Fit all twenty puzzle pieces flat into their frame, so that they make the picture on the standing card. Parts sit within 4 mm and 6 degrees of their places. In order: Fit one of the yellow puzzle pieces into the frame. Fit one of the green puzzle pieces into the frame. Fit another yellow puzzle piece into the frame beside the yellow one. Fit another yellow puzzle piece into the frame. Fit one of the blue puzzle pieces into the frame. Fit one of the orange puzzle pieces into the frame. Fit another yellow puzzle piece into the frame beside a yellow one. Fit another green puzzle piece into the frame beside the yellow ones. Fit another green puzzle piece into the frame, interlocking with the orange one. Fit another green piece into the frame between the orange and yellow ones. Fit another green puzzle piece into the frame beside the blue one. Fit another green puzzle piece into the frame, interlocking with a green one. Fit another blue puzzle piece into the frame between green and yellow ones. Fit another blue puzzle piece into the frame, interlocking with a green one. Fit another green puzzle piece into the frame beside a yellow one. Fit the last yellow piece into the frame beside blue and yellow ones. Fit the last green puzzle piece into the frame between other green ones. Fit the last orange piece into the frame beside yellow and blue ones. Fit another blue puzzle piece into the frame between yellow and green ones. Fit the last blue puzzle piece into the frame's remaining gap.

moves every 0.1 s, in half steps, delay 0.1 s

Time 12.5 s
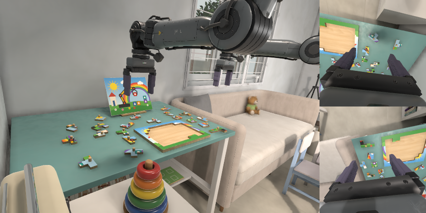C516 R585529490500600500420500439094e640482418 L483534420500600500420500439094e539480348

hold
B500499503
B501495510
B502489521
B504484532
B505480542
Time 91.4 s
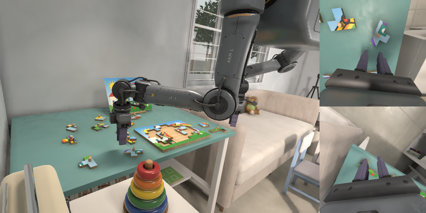C516 R609583487500600500484500401028e675493511 L466585415501600500541500409028e548528385

L420504436500510500500
L427512444500508500500
L443520456500506502500
L467524474
L487522487
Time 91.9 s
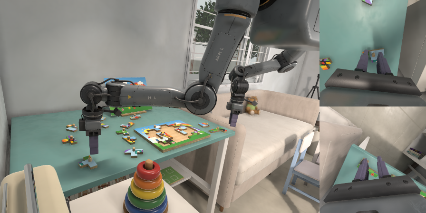C516 R608583487500600500484500401028e675493511 L445587398501600500534500406028e534526391

L495514495
L498506500
hold
hold
L502514500500502500472
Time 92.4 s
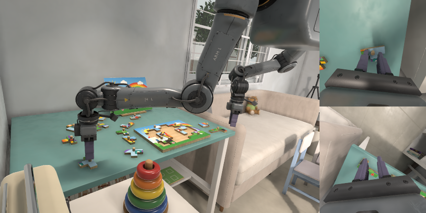C516 R609583487500600500484500401028e675493511 L443591397500600500534500406028e532525392

L500526500
L500522500
L500510500
hold
hold
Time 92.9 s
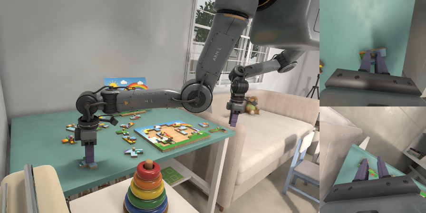C516 R609583487500600500484500401028e675493511 L443595397500600500533500406012e531525393

hold
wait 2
L500492500
L500480500
L503464503500504500500
L510452509500510500500
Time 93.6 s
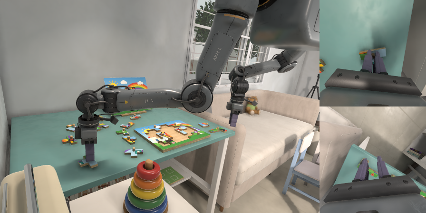C516 R609583487500600500484500401028e675493511 L444593397500600500533500406011e532525392

L535458527500530500500
L557470544500550500500
L573486556500562498500
L578496561500568498500
L580500564500572500500
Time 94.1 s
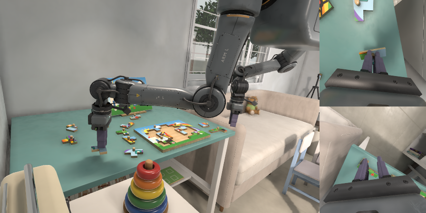C516 R609583487500600500484500401028e675493511 L455583405500600500499500400011e543527388

L580502562500572500500
L582502562500570498500
L580500564500570498500
L580500564500572500500
L580500564500572500500
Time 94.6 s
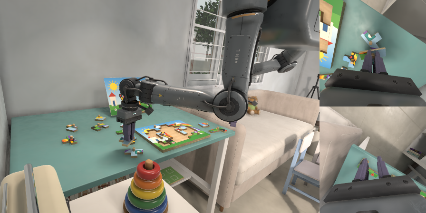C516 R609583487500600500484500401028e675493511 L477583423500600499436499423011e558528383

L580500562500572498500
L580500564502572499500
L580500564502570499500
L580500564500570500500
L580500564500572500500
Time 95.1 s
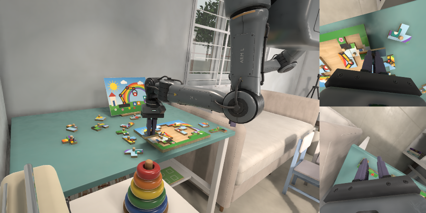C516 R609583487500600500484500401028e675493511 L499583440500600500402500481011e564526377

L580500564500572498500
L580500564500572498500
L580500564500570498500
L580500564500570500500
L580500564500572500500
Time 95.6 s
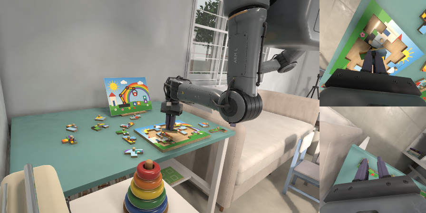C516 R609583487500600500484500401028e675493511 L521583458500600500412500548011e560527377

L578502563500572498500
L576502561500568498500
L568510553500558498500
L552522541500548500500
L529528525502528500500
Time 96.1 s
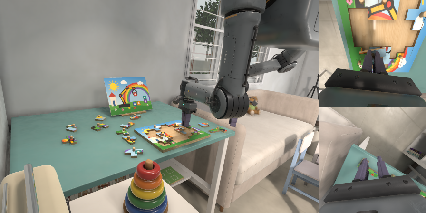C516 R609583487500600500484500401028e675493511 L542584474500600500459500591011e556528387

L510526511502510499500
L502516500500502498500
L502508500
hold
hold
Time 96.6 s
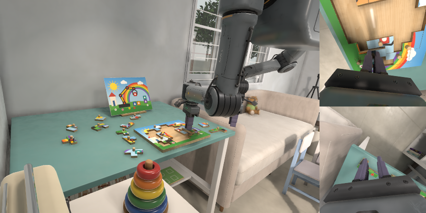C516 R609583487500600500484500401028e675493511 L546590478500600500472500596011e552528390

hold
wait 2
L500502500
L499506498
L498512500
L500514500
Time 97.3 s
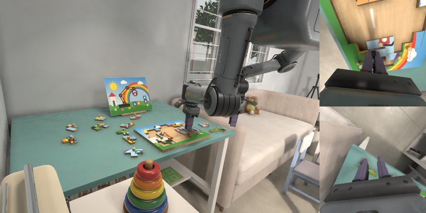C516 R609583487500600500484500401028e675493511 L546591478500600500472500596011e552528390

L500512500
L500510500
hold
hold
hold
L500500500500500500517
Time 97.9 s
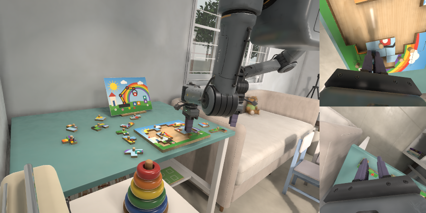C516 R609583487500600500484500401028e675493511 L546593478500600500472500596011e550528390

hold
hold
hold
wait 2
L500498500
L500492500
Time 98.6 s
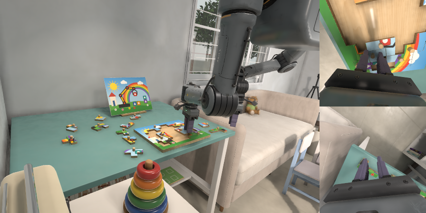C516 R609583487500600500484500401028e675493511 L546593478500600500472500596028e550528390

L498482500
L487470501500502500500
L470464503500504500500
L444470510500508500500
L423480515500510500500
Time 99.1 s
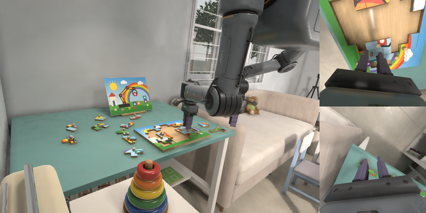C516 R609583487500600500484500401028e675493511 L543587478500600500473500596028e553528391

L408488517500512500500
L399496518500512502500
L395500517500514502500
L393500518500514500500
L393498518500514500500
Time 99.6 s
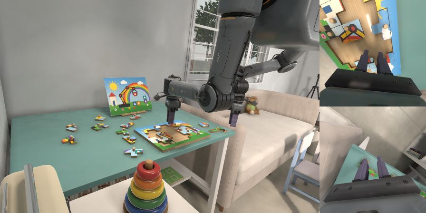C516 R609583487500600500484500401028e675493511 L518585482500600500484500599028e549527401

L393498518500514502500
L395500517500512502500
L395500517500512500500
L395498519502514500500
L397500519502514500500e423462531
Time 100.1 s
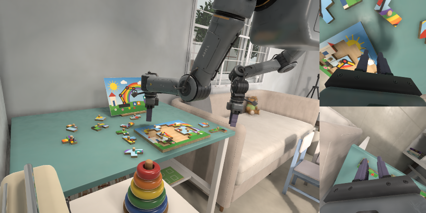C516 R609583487500600500484500401028e675493511 L489585487500600500497500600028e531521413

L406510515500512500500e428458528
L423518513500510500500e432458525
L449524509
L472524504501502502500
L491518502
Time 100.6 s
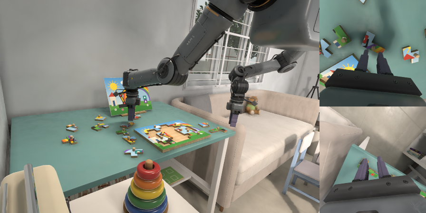C516 R608583487500600500484500401028e675493511 L466588491501600500507500600028e512510421

L498510500
hold
hold
hold
hold
L500514500500502500472
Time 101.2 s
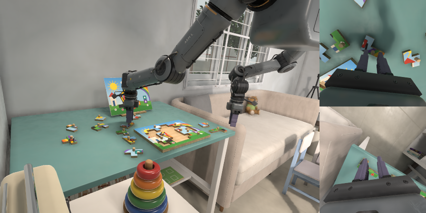C516 R609583487500600500484500401028e675493511 L465591491500600501508500600028e511509422

L500526500
L498520500
L500510500
hold
hold
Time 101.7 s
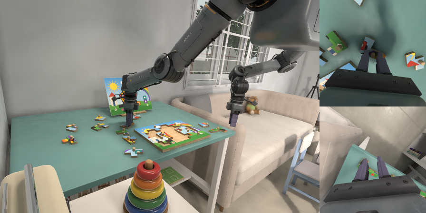C516 R609583487500600500484500401028e675493511 L464595491500600501509499600017e510508423

L500500500
hold
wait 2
L500492500
L500482500500498500500
L504466501500496500500
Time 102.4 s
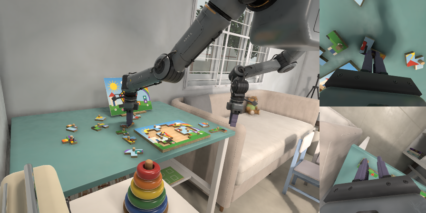C516 R609583487500600500484500401028e675493511 L464593491500600501508500600011e510508423

L510454500498490500500
L524456493498470500500
L538466488500450500500
L551486485500438498500
L555498486500434498500
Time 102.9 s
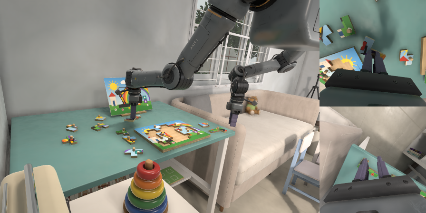C516 R609583487500600500484500401028e675493511 L471583490500600501480499598011e518515419

L555500486498432500500
L555500486498430500500
L557502487500430500500
L557502485500430500500
L555500484500430500500
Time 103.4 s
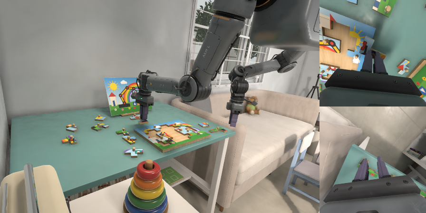C516 R609583487500600500484500401028e675493511 L486583486500600500424500565011e534523412

L555500486500432500500
L555500486498432500500
L555500486498430500500
L555500486500430500500
L555502486500430500500
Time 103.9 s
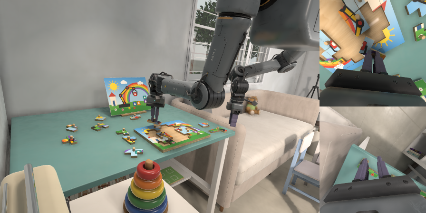C516 R609583487500600500484500401028e675493511 L501583482500600500400500504011e543526403

L555502486500430500500
L555500486500430500500
L555500486500432500500
L553504486500434498500
L546514488500442498500
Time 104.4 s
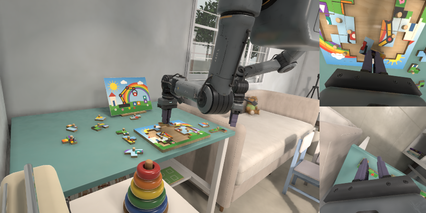C516 R609583487500600500484500401028e675493511 L516583478499600500419499441011e547528394

L537522492500454500500
L522526495500474500500
L507524497500490500500
L500516500
L500506502
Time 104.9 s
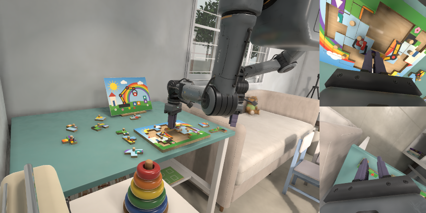C516 R609583487500600500484500401028e675493511 L523589476500600500439500420011e550528392

L500502500
hold
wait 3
L500504500
L498506500
L498510500
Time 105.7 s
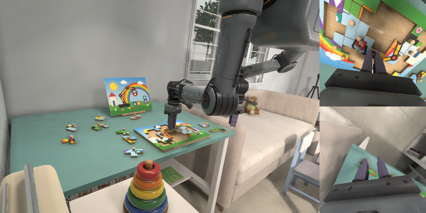C516 R609583487500600500484500401028e675493511 L523590476500600500439500421011e550528392

L500514500
L500512500
L500508500
L500504500
hold
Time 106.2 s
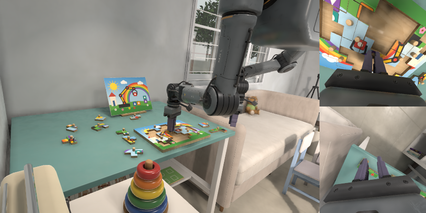C516 R609583487500600500484500401028e675493511 L523593476500600500439500421011e551528392

hold
L502500500500500500517
hold
L500500500
hold
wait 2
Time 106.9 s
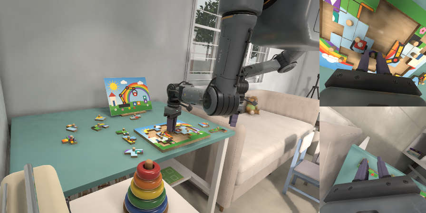C516 R609583487500600500484500401028e675493511 L523593476500600500439500421028e552528392

L500496500
L500488500
L493476496500498500500
L480466487500494500500
L460466476500486500500
